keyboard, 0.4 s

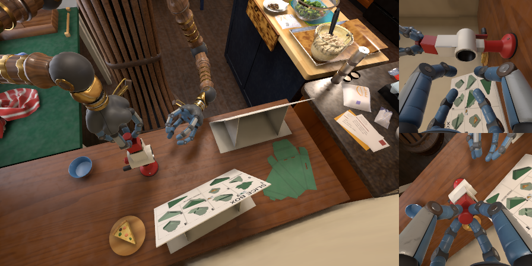R -229 593 296, 12 99 -4, 34 -8 -94, 26, tips 0 -22 179, 22 0 179, 0 24 179, -23 0 179. L -86 767 389, -55 0 -84, -59 71 39, 57, tips 0 38 179, 38 0 179, 0 -38 179, -38 0 179. Base. Camera 927, 3 88 47, 100 -3 0

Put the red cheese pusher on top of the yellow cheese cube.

R> d5 f3 s3 i2 j3 x15
